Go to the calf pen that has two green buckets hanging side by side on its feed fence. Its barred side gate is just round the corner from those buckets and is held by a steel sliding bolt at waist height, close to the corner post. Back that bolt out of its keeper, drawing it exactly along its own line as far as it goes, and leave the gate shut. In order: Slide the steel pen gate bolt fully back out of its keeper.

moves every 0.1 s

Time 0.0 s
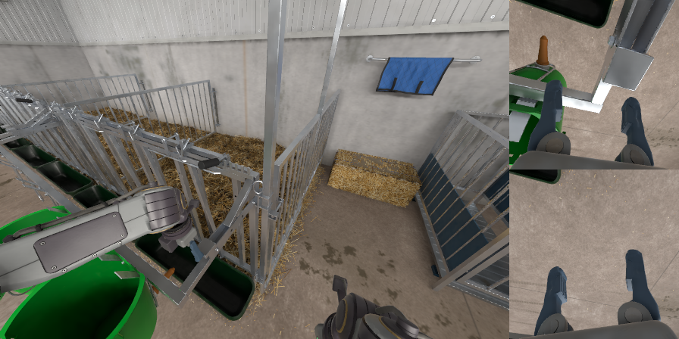C534 R535619268496600504600504498072e565550217 L454614317502600501589499454072e426545264 E525534

hold
E492502
E471507
E440514
E407522
E378529
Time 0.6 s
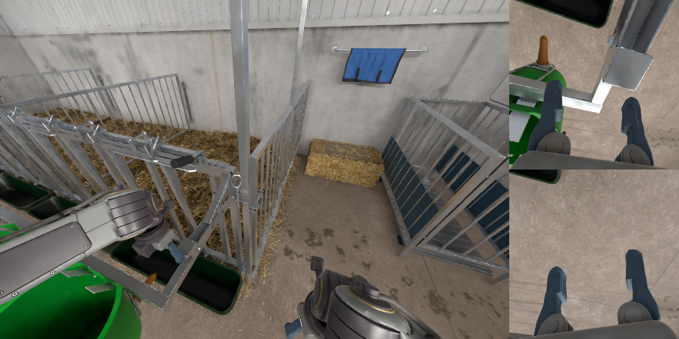C537 R527618274496600503598504518072e566549230 L437613307502600501596499472072e421544249 E513537

E358534
E348536
E349536
E362532
E386527
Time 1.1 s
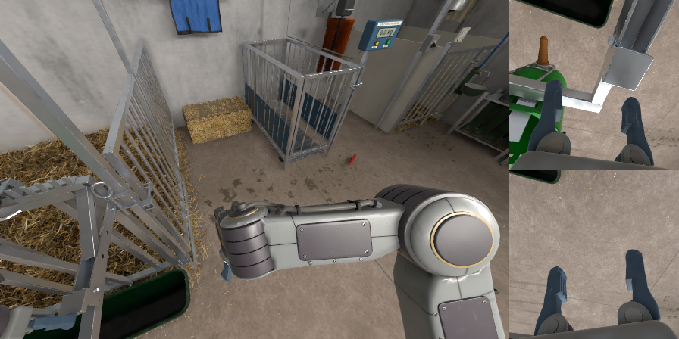C547 R488614282495600499559504581072e547546277 L401610243501600502589499546072e429541190 E469548

E418519
hold
hold
hold
hold
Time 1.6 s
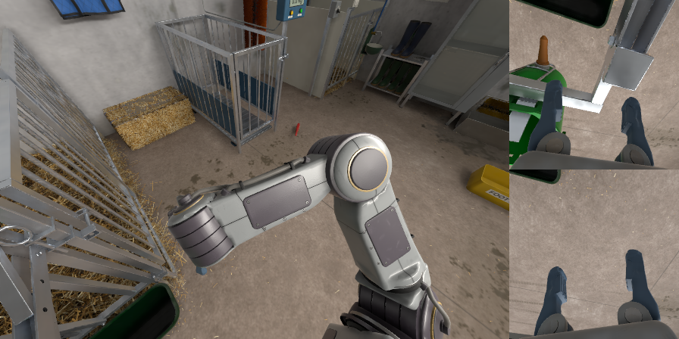C551 R474613277495600498534504594072e532545289 L402609216500600502572499569072e443539173 E453551

hold
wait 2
R506504512501499505460 L500498500
R512508525502499510500 L500496500
R520513540503498516500 L500494500
R526516550504497521500 L501492501
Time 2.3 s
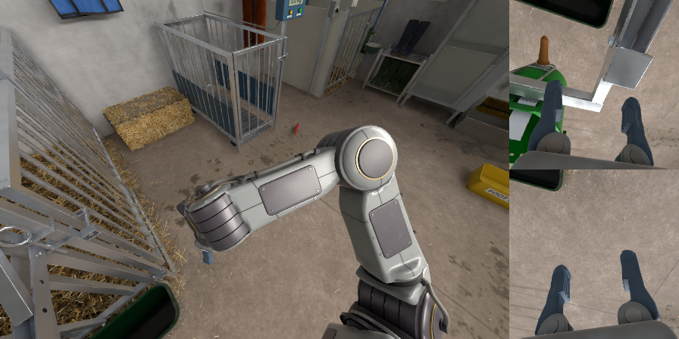C551 R477615283487599499532505595057e539546295 L402608215500600502572499570072e443539173 E453551

R529518555505496523500 L500491500
R530519557506497524500 L500491500
R531520557506497525500 L500491500
R531520557506497525500 L500491500
R531520558506497525500 L500491500
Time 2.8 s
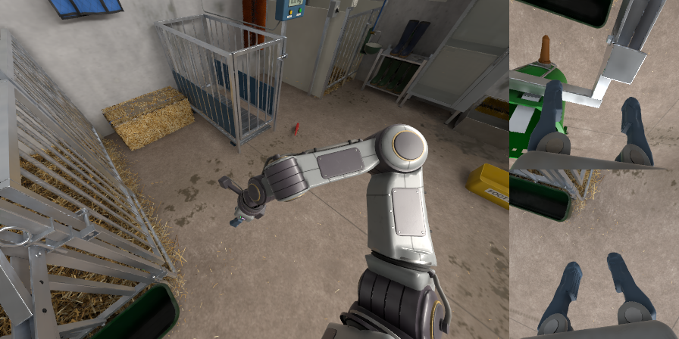C551 R488622305456590504525508597032e569559309 L402604215500600502572499570072e445538173 E453551

R532519558507498524500 L500490500
R531519558507498524500 L500490500
R532519559508498524500 L500490500
R532519559508498524500 L500491500
R533519560508499524500 L500491500
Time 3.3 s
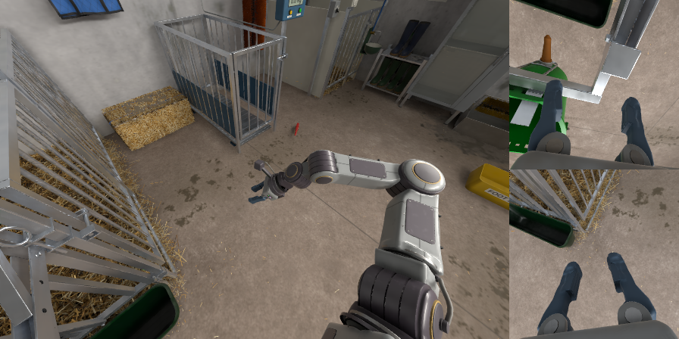C551 R500629328429570509519506598032e596584307 L402600215500600502572499570072e447537174 E453551

R533518560508499525500 L500491500
R532518559509500525500 L500491500
R530516554509500522500 L500491501
R527513546508500518500 L500493501
R519508531506500512500 L500495500
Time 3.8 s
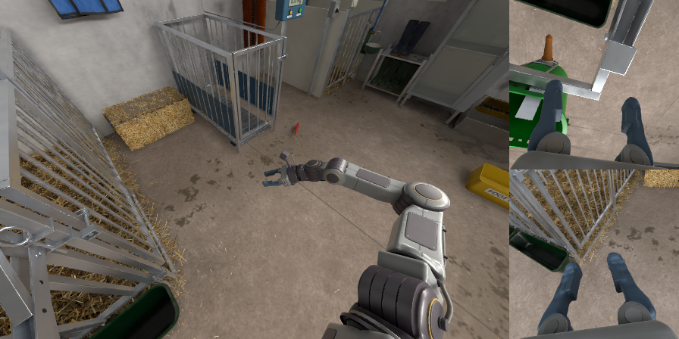C551 R512636350411543514516502599032e604595301 L402597215500600502572499570072e448536176 E453551

R510504517503500507500
hold
hold
hold
hold
R500500500
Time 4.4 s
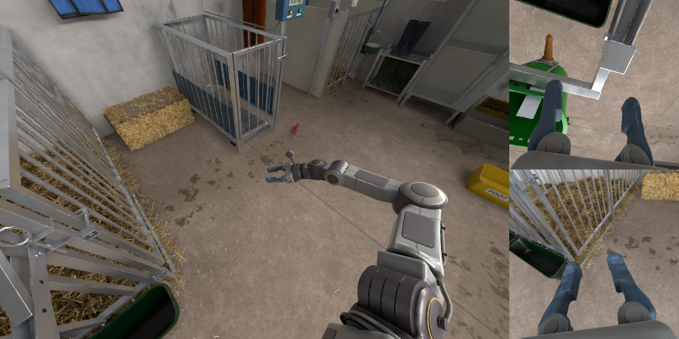C551 R515637354409538515516500599032e603595301 L402596215500600502572499570072e449535176 E453551

B502499506
B507496515
L499500501 B512493527
B517490537
B522488548
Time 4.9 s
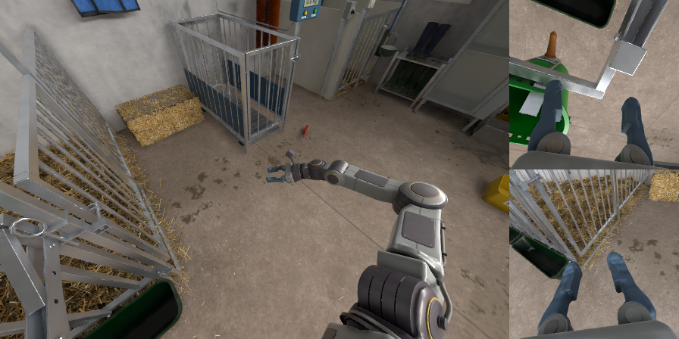C551 R515637354409538515516500599032e603595301 L402596215500600502572499570072e448535176 E453551

B526486557
B529484564
B532483570
B535482576
B537482580
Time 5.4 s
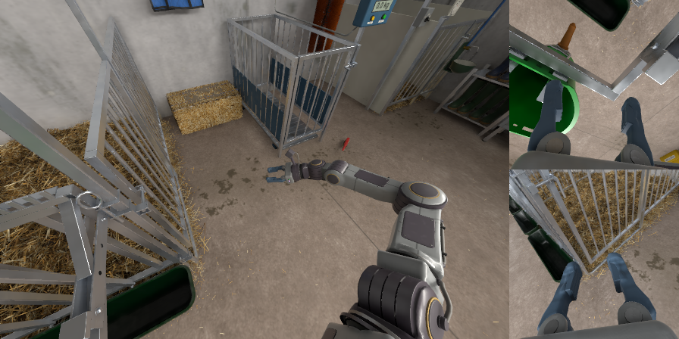C551 R515637354409538515516500599032e603595301 L402596215500600502572499570072e448535176 E453551

B537481581
B537481581
B537481580
B536482577
B533483572
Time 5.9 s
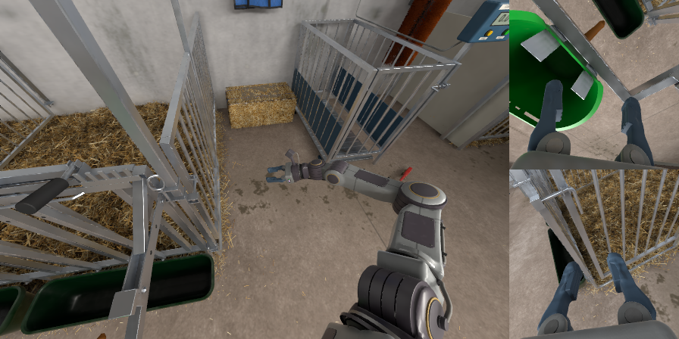C551 R515637354409538515516500599032e603595301 L402596215500600502572499570072e448536176 E453551

B530484566
B527486559
B523488551
B518490542
B514492531
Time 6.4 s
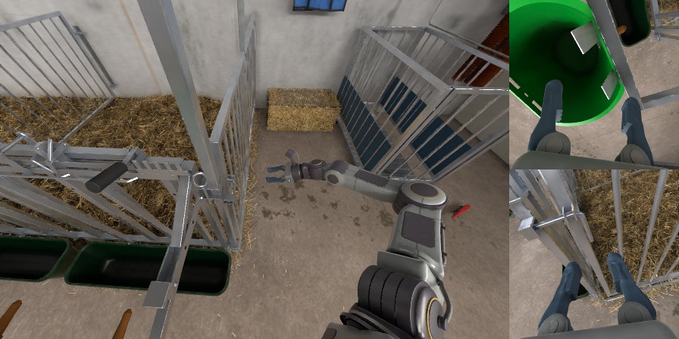C551 R514637354409537515516500599032e603595301 L402596216500600502572499570072e449536176 E453551

B509495520
hold
hold
hold
hold
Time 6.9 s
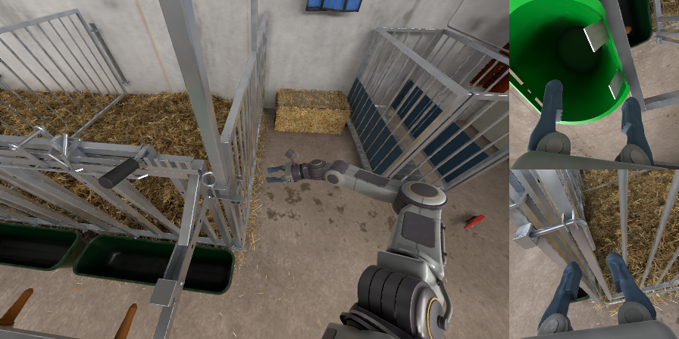C551 R515637354409538515516500599032e603595302 L402596215500600502572499570072e448535176 E453551

hold
hold
hold
R485509500500499497500
R470518500499498493500
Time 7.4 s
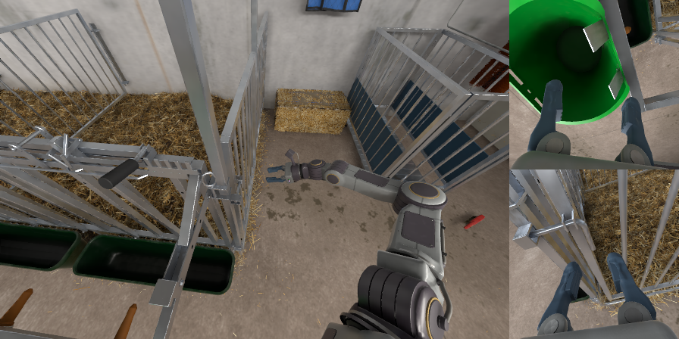C551 R514637354409538515516500599032e603594302 L402596215500600502572499570072e448535176 E453551

R457526500499497491500
R452529500499497490500
R451532499499496490500
R451531499499496490500
R457527500
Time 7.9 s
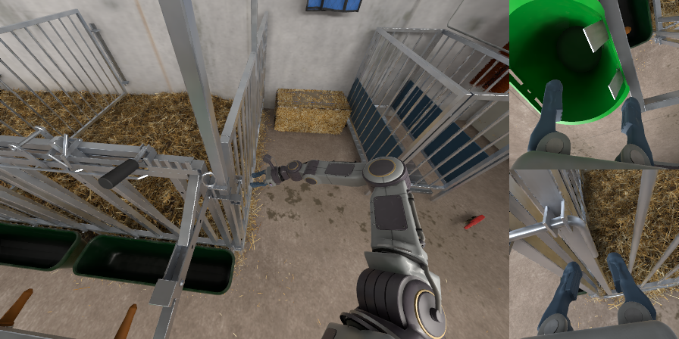C551 R497648354414550510511500599032e581585314 L402596215500600502572499570072e448535176 E453551

R465521500499499496500
R475515500
R483511500
hold
hold
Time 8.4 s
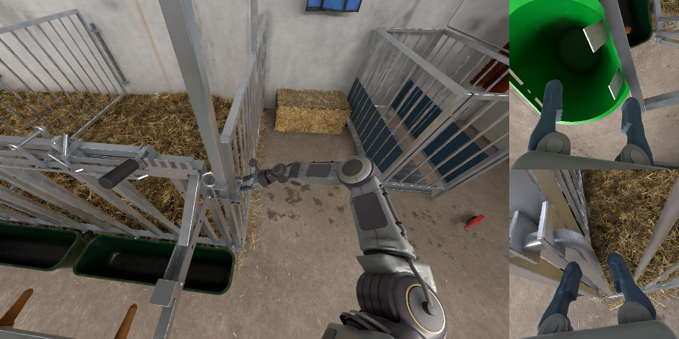C551 R487655354416553509510500599032e569588317 L402596215500600502572499570072e449535176 E453551

hold
R500500501500500500468
hold
hold
hold
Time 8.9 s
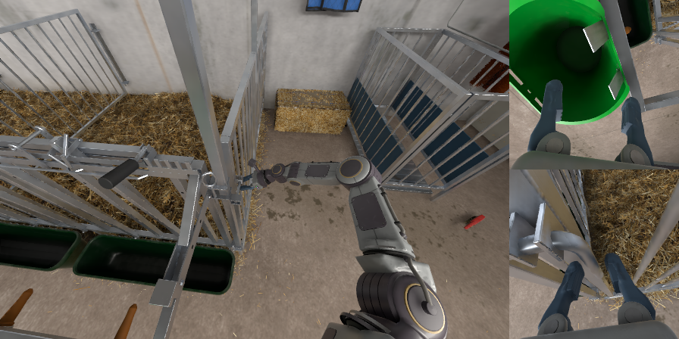C551 R486655355416553509510500599023e568588317 L402596215500600502572499570072e449536176 E453551

hold
hold
hold
hold
hold
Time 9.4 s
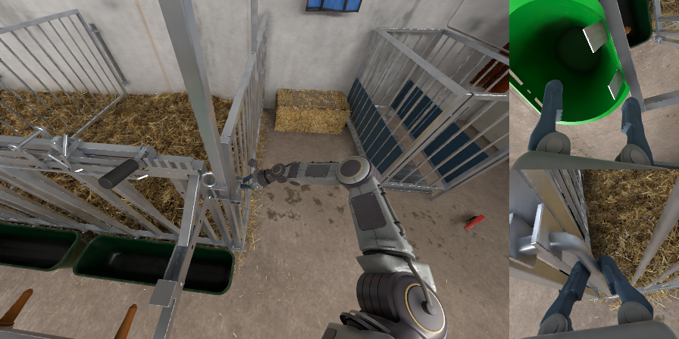C551 R486655355416553509511500599011e568588317 L402596215500600502572499570072e448536176 E453551

hold
hold
hold
R500500503
R501500508
R501500515
